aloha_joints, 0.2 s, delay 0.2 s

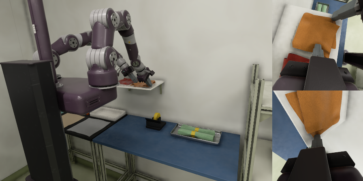R joints -10 18 55 77 71 -13 -148, 561 -147 1180, 58 -11 -81, 81 -7 59, 0. L joints -7 62 8 61 50 51 -114, 604 -9 1183, 8 -61 -79, -100 -5 -6, 0. Torso joints 989. Base. Camera -502 -695 1480, 82 51 -27, 51 -86 -6
[-0.118, 1.076, 0.143, 1.058, 0.868, 0.894, -1.996, 0.00, -0.176, 0.311, 0.958, 1.346, 1.237, -0.219, -2.585, 0.00, 0.989, 0.000, 0.000, 0.000]

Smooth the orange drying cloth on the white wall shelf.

[-0.119, 1.082, 0.142, 1.054, 0.865, 0.894, -1.993, 0.00, -0.186, 0.359, 0.904, 1.351, 1.266, -0.223, -2.608, 0.00, 0.989, 0.000, 0.000, 0.000]
